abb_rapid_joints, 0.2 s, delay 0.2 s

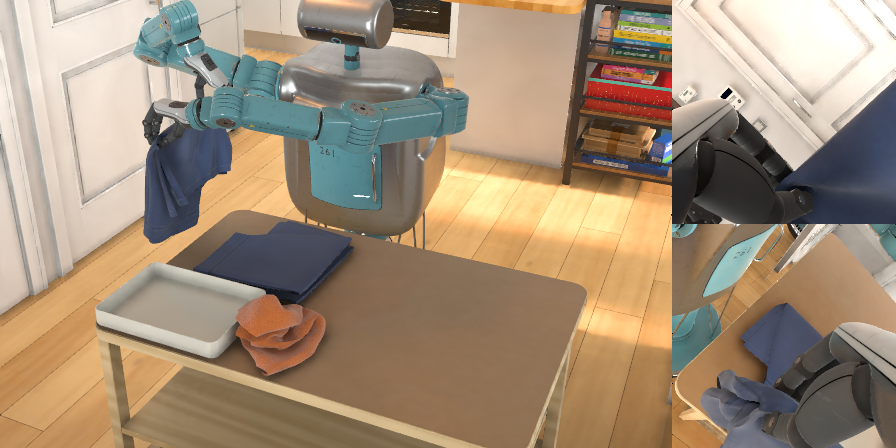R joints 148 70 -95 119 136 -97 -31, 332 -277 1109, 0 -28 -96, -1 96 -28, 3, tips 14 37 123, 20 56 125, 5 56 125. L joints 110 -16 -73 41 127 -46 -45, 535 -277 1109, 1 -55 -83, -1 83 -55, 3, tips 18 -32 124, 17 -51 125, 5 -49 125. Torso joints 208. Base. Camera 1949 810 1829, -80 -37 -47, -42 91 0
T_ROB_R: MoveAbsJ [148.3,70.0,-95.0,119.3,135.7,-96.9,-31.1], vmax, fine, tool0;
T_ROB_R: g_MoveTo 3.4;
T_ROB_R: Set_thumb [13.6,37.4,123.4];
T_ROB_R: Set_index [20.4,55.6,124.5];
T_ROB_R: Set_middle [4.6,56.0,125.2];
T_ROB_L: MoveAbsJ [109.5,-16.2,-73.3,40.9,126.7,-46.4,-45.1], vmax, fine, tool0;
T_ROB_L: g_MoveTo 2.7;
T_ROB_L: Set_thumb [17.9,-32.0,124.2];
T_ROB_L: Set_index [16.8,-50.7,125.3];
T_ROB_L: Set_middle [4.6,-48.7,125.4];
Set_torso [207.9];
Set_base [0.0,0.0,0.0];

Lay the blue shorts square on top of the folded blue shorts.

T_ROB_R: MoveAbsJ [147.5,69.9,-97.2,123.4,130.0,-99.2,-29.6], vmax, fine, tool0;
T_ROB_R: g_MoveTo 0.0;
T_ROB_R: Set_thumb [17.4,53.6,117.4];
T_ROB_R: Set_index [19.9,45.8,120.7];
T_ROB_R: Set_middle [4.7,49.4,122.2];
T_ROB_L: MoveAbsJ [103.5,-15.8,-75.3,42.9,135.4,-39.1,-56.3], vmax, fine, tool0;
T_ROB_L: g_MoveTo 0.0;
T_ROB_L: Set_thumb [16.7,-51.0,117.8];
T_ROB_L: Set_index [20.1,-37.3,119.8];
T_ROB_L: Set_middle [4.5,-42.7,121.5];
